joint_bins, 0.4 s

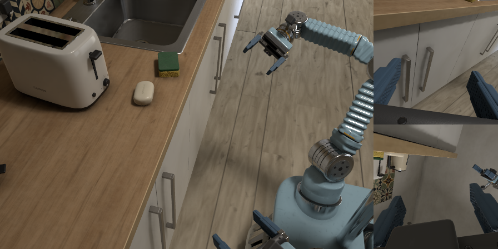R joints -28 -22 -45 98 47 82 68, 370 -310 936, 45 88 -13, -83 37 -41, 94. L joints 1 -33 -16 110 40 68 106, 344 283 922, 67 -67 -31, -70 -71 3, 94. Torso joints 203. Camera 371 630 1597, 17 -66 -73, -97 -25 1

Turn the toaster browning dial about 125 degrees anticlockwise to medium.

128 127 126 132 128 127 124 255 128 127 126 133 128 126 125 255 155
